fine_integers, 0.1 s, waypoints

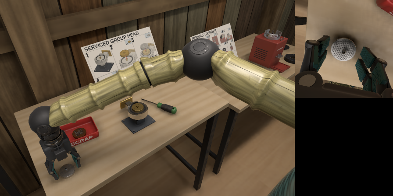R 618 448 33, 0 0 -100, 29 -96 1, 69. Camera 78 317 704, 74 -26 -62, -34 -94 -2
61807,44783,3314,31023,4643,66,6877

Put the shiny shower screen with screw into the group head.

61863,44817,1884,31025,4739,46,6594
